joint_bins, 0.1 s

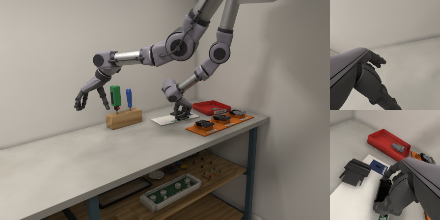R joints 6 5 47 -27 -77 153, 311 -431 822, 13 -13 -98, -75 -66 -1, 35, tips 16 12 124, 23 78 126, 5 46 62, -12 44 56, -28 40 51. L joints 29 -15 55 160 49 -169, 623 5 996, 0 0 -100, -100 0 0, 96, tips 15 12 123, 26 -105 124, 5 -106 125, -16 -106 122, -40 -102 103. Torso joints 788. Base. Camera 114 1005 1298, 19 -94 -29, -98 -19 -3

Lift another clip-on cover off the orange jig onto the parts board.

128 128 128 128 128 128 95 128 128 128 128 128 128 128 128 128 128 128 128 128 128 128 128 128 128 128 128 128 255 128 128 128 128 128 128 128 128 128 128 128 128 128 128 128 128 128 128 128
